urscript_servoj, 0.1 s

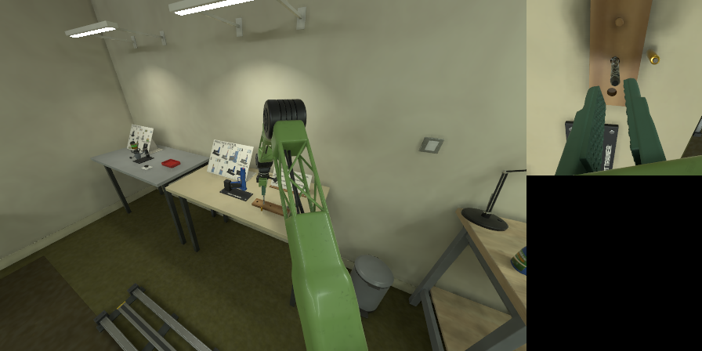R joints 4 46 90 0 43 108, 939 -57 96, 0 0 -100, -93 37 0, 20. Torso joints 633. Base. Head -14 29. Camera 28 173 761, 85 -21 -49, -24 -97 0
servoj([0.0642, 0.8033, 1.5779, -0.0003, 0.7560, 1.8891])
rq_move(206)
set_torso([0.633])
set_base([0.000, 0.000, 0.0000])
set_head([-0.2431, 0.5103])

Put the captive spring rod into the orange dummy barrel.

servoj([0.0641, 0.8166, 1.5871, -0.0001, 0.7334, 1.8894])
set_base([0.000, 0.000, -0.0003])
set_head([-0.2421, 0.5112])
